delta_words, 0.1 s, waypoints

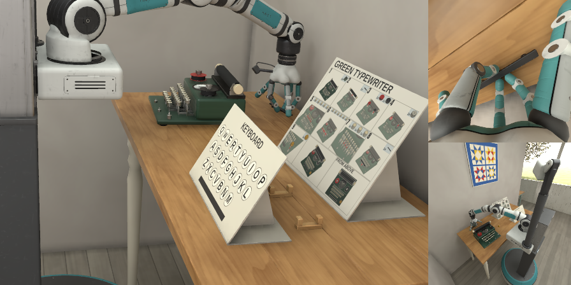R 262 565 2022, 0 100 0, 93 0 37, 19, tips 0 -15 147, 113 -37 129, 11 15 147, -11 15 147, -113 -37 129. Base. Camera 580, 2 33 94, 100 -7 0

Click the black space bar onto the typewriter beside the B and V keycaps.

R left 1 up 7 tipaway 0 close 19t500506498i501500499m497495499r503496499l501500501 B500500500
